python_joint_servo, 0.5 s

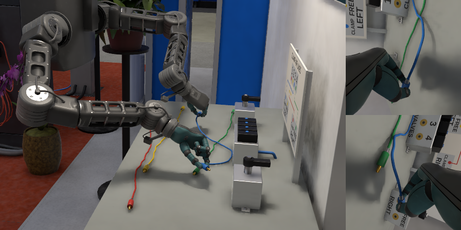R joints 30 59 -50 104 3 -46 -6, 621 -376 915, 57 -65 -50, 70 71 -13, 4, tips 15 33 124, 16 58 125, 7 45 63, -10 43 56. L joints 87 14 -113 96 47 -95 65, 521 88 915, -3 67 -74, -98 14 16, 3, tips 14 -34 124, 16 -59 125, 7 -45 62, -10 -44 55. Torso joints 380. Base. Camera 816 -1644 1518, -21 92 -33, 97 24 3
right.servo_j([0.523, 1.027, -0.873, 1.819, 0.053, -0.798, -0.104])
right.gripper.move(0.004)
right.move_thumb(0.015, 0.033, 0.124)
right.move_index(0.016, 0.058, 0.125)
right.move_middle(0.007, 0.045, 0.063)
right.move_ring(-0.010, 0.043, 0.056)
left.servo_j([1.526, 0.246, -1.969, 1.675, 0.814, -1.656, 1.131])
left.gripper.move(0.003)
left.move_thumb(0.014, -0.034, 0.124)
left.move_index(0.016, -0.059, 0.125)
left.move_middle(0.007, -0.045, 0.062)
left.move_ring(-0.010, -0.044, 0.055)
torso.move(0.380)
base.move(0.000, 0.000, 0.000)

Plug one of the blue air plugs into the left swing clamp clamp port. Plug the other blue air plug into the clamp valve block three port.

right.servo_j([0.606, 1.033, -0.966, 1.874, 0.204, -0.718, -0.335])
right.gripper.move(0.000)
right.move_thumb(0.017, 0.048, 0.119)
right.move_index(0.018, 0.045, 0.120)
right.move_middle(0.006, 0.045, 0.063)
left.servo_j([1.612, 0.443, -2.037, 1.857, 0.721, -1.371, 0.888])
left.gripper.move(0.000)
left.move_thumb(0.016, -0.049, 0.119)
left.move_index(0.018, -0.045, 0.120)
torso.move(0.378)
